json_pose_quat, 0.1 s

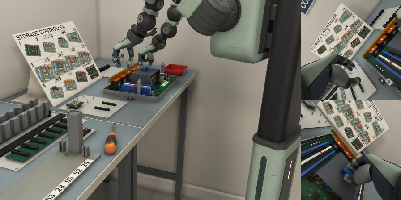R 518 -26 83, 0 -1 -100, 94 35 0, 7, tips 13 27 104, 20 47 105, 5 47 105, -8 34 53. L 469 158 143, 1 -1 -100, -94 -34 0, 29, tips 12 -19 104, 20 -60 105, 6 -60 106, -8 -34 55. Base. Camera -434 1052 481, 61 -71 -36, -75 -66 2
{"right": {"position": [0.518, -0.026, 0.083], "rotation": [0.004, 0.572, 0.821, -0.001], "gripper": 0.007, "thumb": [0.013, 0.027, 0.104], "index": [0.020, 0.047, 0.105], "middle": [0.005, 0.047, 0.105], "ring": [-0.008, 0.034, 0.053]}, "left": {"position": [0.469, 0.158, 0.143], "rotation": [0.001, 0.818, -0.575, 0.005], "gripper": 0.029, "thumb": [0.012, -0.019, 0.104], "index": [0.020, -0.060, 0.105], "middle": [0.006, -0.060, 0.106], "ring": [-0.008, -0.034, 0.055]}, "base": [0.000, 0.000, 0.000]}

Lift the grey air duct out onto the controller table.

{"right": {"position": [0.518, -0.026, 0.089], "gripper": 0.000, "thumb": [0.015, 0.044, 0.098], "index": [0.018, 0.037, 0.101], "middle": [0.005, 0.038, 0.101], "ring": [-0.008, 0.034, 0.052]}, "left": {"position": [0.470, 0.158, 0.143], "gripper": 0.028, "thumb": [0.012, -0.020, 0.104], "index": [0.020, -0.060, 0.106]}}
